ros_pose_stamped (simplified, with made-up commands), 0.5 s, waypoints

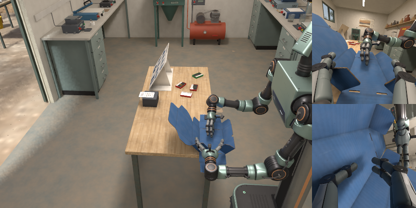R 447 -98 834, 5 82 -57, 33 52 79, 33, tips 0 -24 144, 12 26 147, -12 26 146. L 469 38 900, -3 -100 0, -100 3 7, 126, tips 0 75 145, 12 -74 147, -12 -76 146. Base. Camera 624 1211 1955, 11 -82 -56, -99 -10 -4
right_pose: {position: {x: 0.4466, y: -0.0979, z: 0.8338}, orientation: {x: -0.161, y: -0.871, z: -0.461, w: 0.056}}
right_gripper: {position: 0.0328}
right_thumb: {thumb_x: 0.0000, thumb_y: -0.0238, thumb_z: 0.1440}
right_index: {index_x: 0.0115, index_y: 0.0259, index_z: 0.1468}
right_middle: {middle_x: -0.0115, middle_y: 0.0262, middle_z: 0.1464}
left_pose: {position: {x: 0.4687, y: 0.0383, z: 0.9004}, orientation: {x: 0.509, y: -0.489, z: 0.477, w: 0.523}}
left_gripper: {position: 0.1261}
left_thumb: {thumb_x: 0.0000, thumb_y: 0.0752, thumb_z: 0.1453}
left_index: {index_x: 0.0115, index_y: -0.0740, index_z: 0.1466}
left_middle: {middle_x: -0.0115, middle_y: -0.0764, middle_z: 0.1456}
base: {forward: 0.0000, left: 0.0000, turn_left: 0.000}

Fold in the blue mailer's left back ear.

right_pose: {position: {x: 0.4448, y: -0.1005, z: 0.8211}, orientation: {x: -0.165, y: -0.872, z: -0.457, w: 0.060}}
right_gripper: {position: 0.0679}
right_thumb: {thumb_x: 0.0000, thumb_y: -0.0580, thumb_z: 0.1458}
right_index: {index_x: 0.0115, index_y: 0.0263, index_z: 0.1469}
right_middle: {middle_x: -0.0115, middle_y: 0.0256, middle_z: 0.1468}
left_pose: {position: {x: 0.4262, y: 0.0370, z: 0.8895}, orientation: {x: 0.498, y: -0.501, z: 0.485, w: 0.515}}
left_index: {index_x: 0.0115, index_y: -0.0741, index_z: 0.1465}
left_middle: {middle_x: -0.0115, middle_y: -0.0729, middle_z: 0.1470}
base: {forward: 0.0000, left: 0.0001, turn_left: 0.000}
